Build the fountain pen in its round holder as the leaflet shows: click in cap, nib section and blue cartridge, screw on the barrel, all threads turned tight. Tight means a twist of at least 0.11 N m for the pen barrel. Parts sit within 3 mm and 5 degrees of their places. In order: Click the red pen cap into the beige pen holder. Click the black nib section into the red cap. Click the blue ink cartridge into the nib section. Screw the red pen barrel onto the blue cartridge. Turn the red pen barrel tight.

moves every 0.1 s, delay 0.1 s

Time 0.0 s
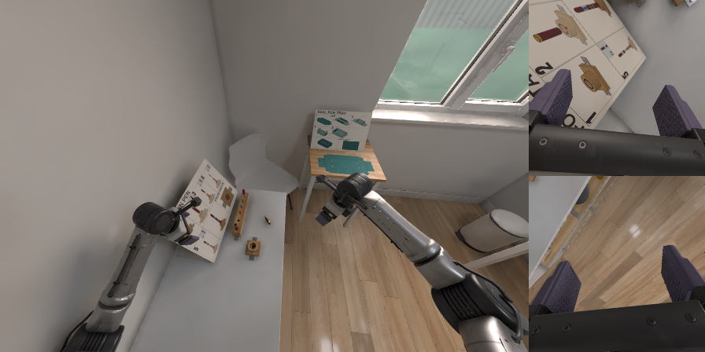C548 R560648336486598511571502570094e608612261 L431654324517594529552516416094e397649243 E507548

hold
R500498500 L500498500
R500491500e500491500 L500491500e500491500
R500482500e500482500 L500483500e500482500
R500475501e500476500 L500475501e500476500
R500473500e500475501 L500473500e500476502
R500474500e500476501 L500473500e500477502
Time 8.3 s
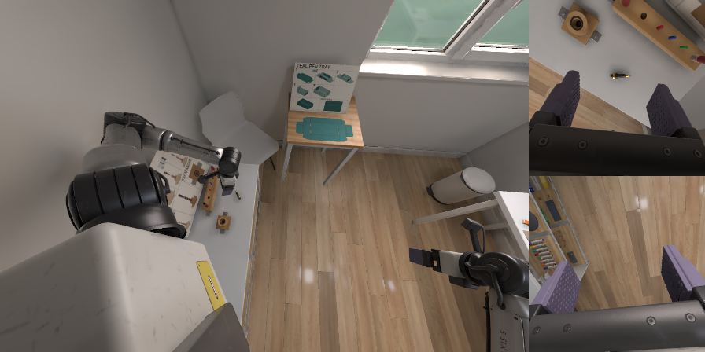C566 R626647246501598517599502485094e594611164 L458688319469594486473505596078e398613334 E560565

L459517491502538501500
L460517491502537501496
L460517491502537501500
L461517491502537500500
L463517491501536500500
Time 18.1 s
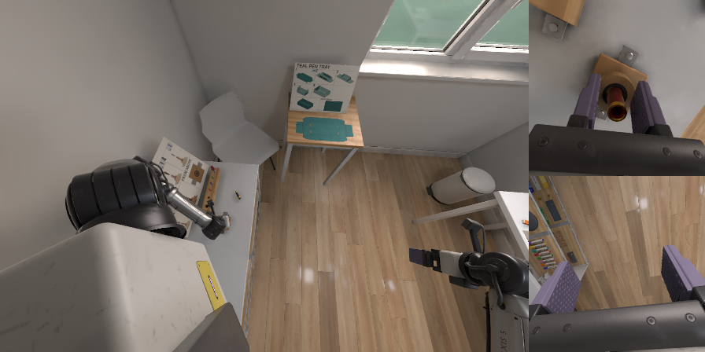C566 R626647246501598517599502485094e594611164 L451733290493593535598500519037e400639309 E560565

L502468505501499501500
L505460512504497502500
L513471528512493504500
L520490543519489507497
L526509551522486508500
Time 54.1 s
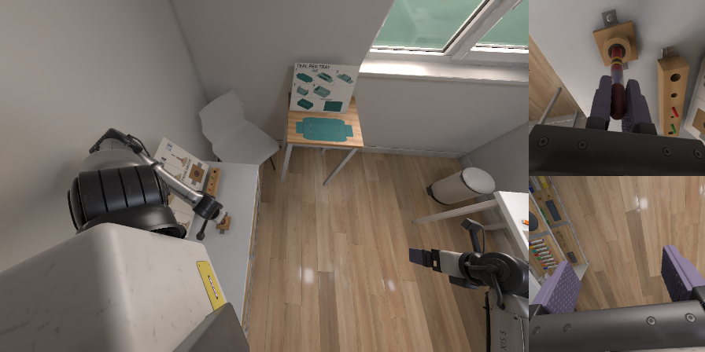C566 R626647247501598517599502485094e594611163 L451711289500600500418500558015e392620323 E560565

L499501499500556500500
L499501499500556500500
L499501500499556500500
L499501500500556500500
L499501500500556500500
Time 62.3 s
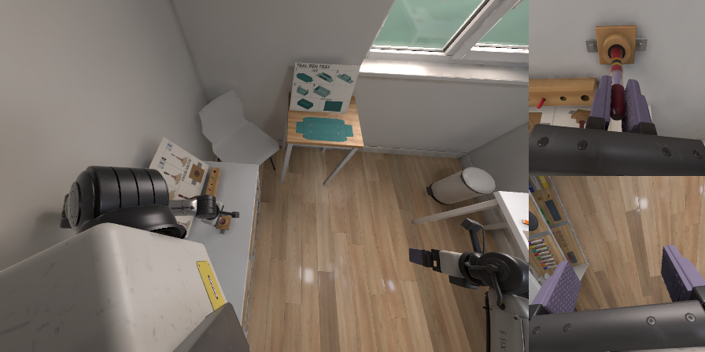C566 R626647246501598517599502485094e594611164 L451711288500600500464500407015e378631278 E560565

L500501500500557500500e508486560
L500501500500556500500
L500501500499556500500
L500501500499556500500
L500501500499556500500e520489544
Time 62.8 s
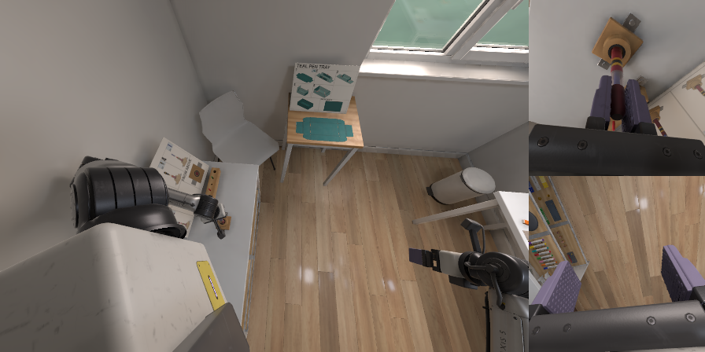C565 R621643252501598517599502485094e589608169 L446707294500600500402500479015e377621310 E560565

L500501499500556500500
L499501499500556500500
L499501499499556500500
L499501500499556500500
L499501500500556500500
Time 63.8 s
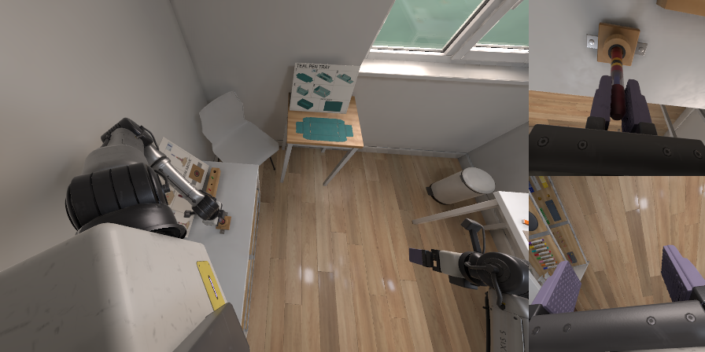C565 R621643252501598517599502485094e589608169 L446707294501600500521500598015e394614336 E560565

L499500500500556500500
L499500500500556500500
L499500500500555501500
L499500500500556501500
L499500500500556500500
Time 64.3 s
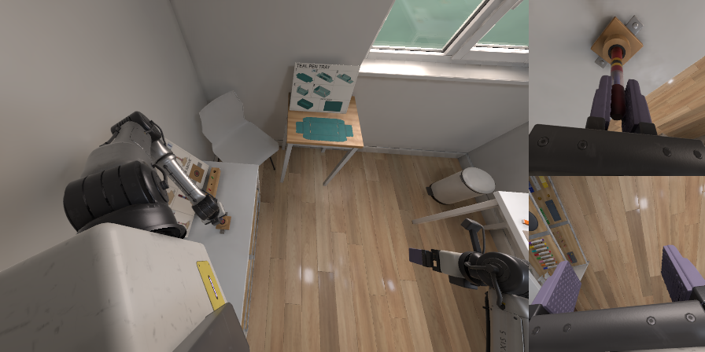C565 R621643252501598517599502485094e589607169 L446707294500600500593500536015e400613342 E560565

L499500500500556500500
L500500500500556500500
L500500500500557501500
L500500500500557500500
L499500500500557500500
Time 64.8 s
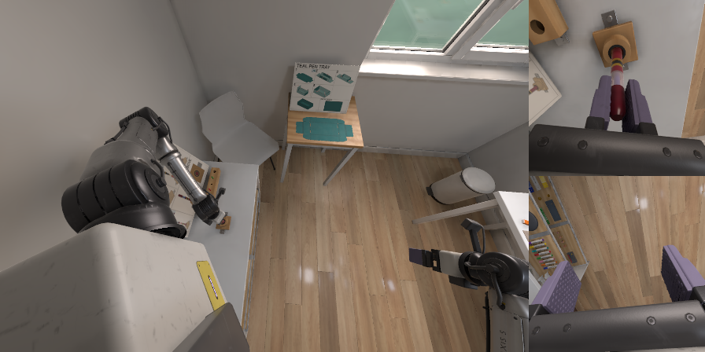C565 R621643252501598517599502485094e589608169 L446707294500600499581500441016e406612345 E560565

L499500500500557500500
L500500500500557500500
L500500500500557500500e515498508
L501500500500557499500
L501500500500558499500e519498509
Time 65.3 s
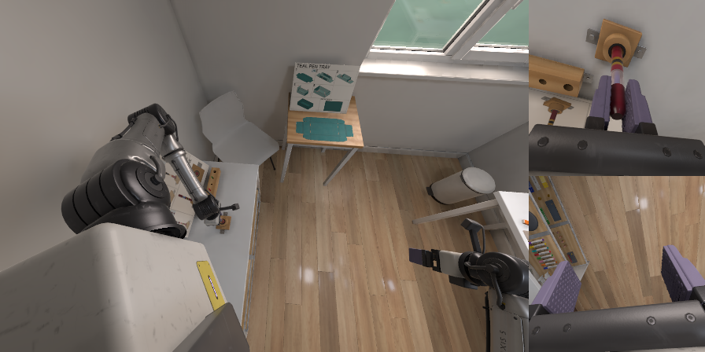C565 R621643252501598517599502485094e589607169 L446707294500600500495500400016e412611349 E560565

L500500500500555500500
L500500500500542500500
L500500500500528500500
L500500500500514500500
hold
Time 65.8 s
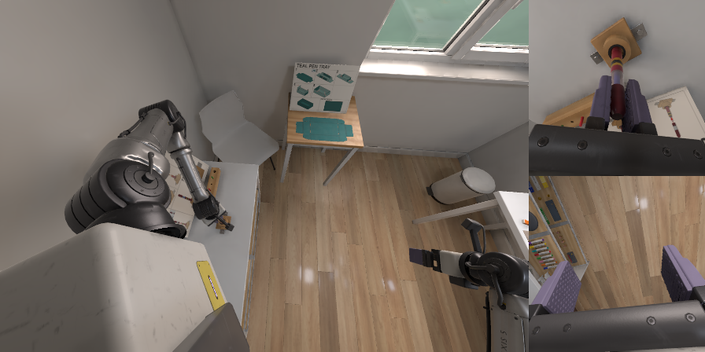C566 R626647247501598517599502485094e594611164 L451711288500600500425500434016e424614347 E560565

hold
L500500500500501500512
hold
hold
hold
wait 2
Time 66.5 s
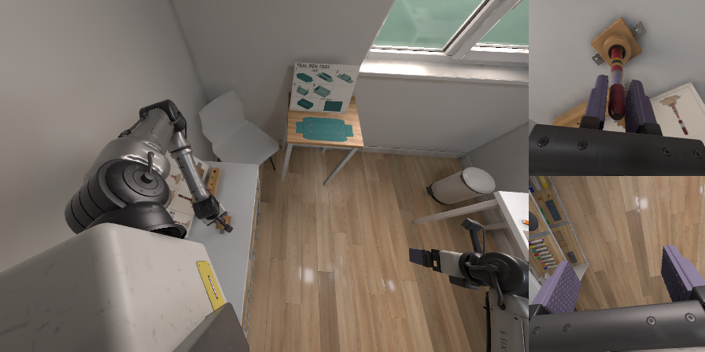C566 R626647246501598517599502485094e594611164 L451711288500600500422500438027e424614347 E560565

L500499500500500500504
L500493500
L499485501500500500507
L494473504502500500500
L488466509505500500508
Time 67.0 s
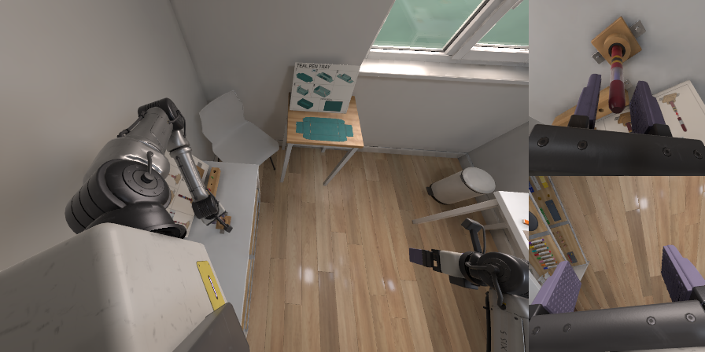C566 R626647246501598517599502485094e594611164 L451708289500600500422500438038e423612347 E560565

L479468516509500500500
L473476521511500499504
L475484519510500499500
L482491513507500500500
L492496506
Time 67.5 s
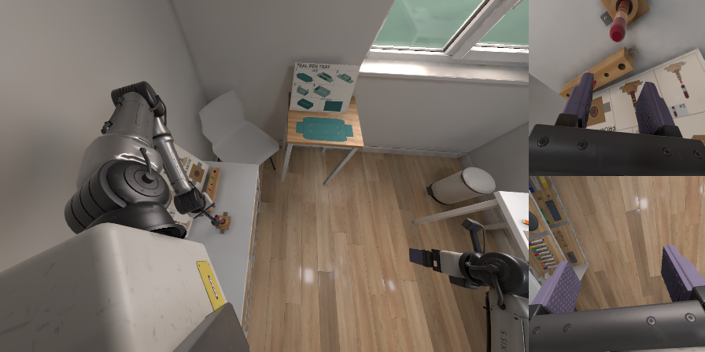C566 R626647247501598517599502485094e594611164 L441694296501599514422509439050e413599349 E560565

L497499502501500500500
hold
hold
hold
hold
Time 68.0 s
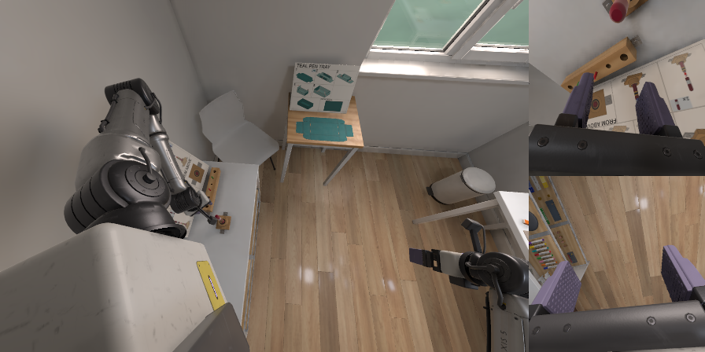C566 R626647246501598517599502485094e594611164 L439693298501599517422511439050e411597349 E560565

hold
hold
hold
hold
hold
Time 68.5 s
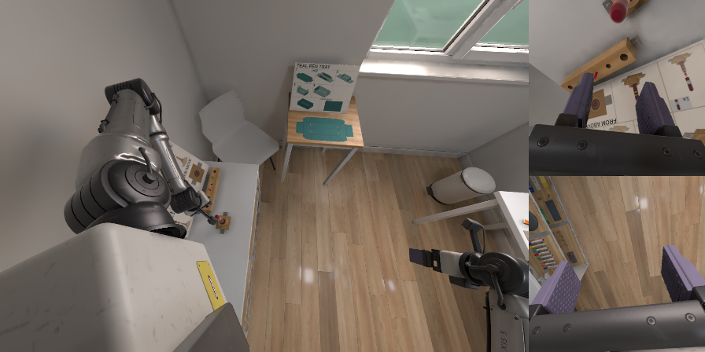C566 R626647246501598517599502485094e594611164 L439693298501599517422511439050e411597349 E560565

done
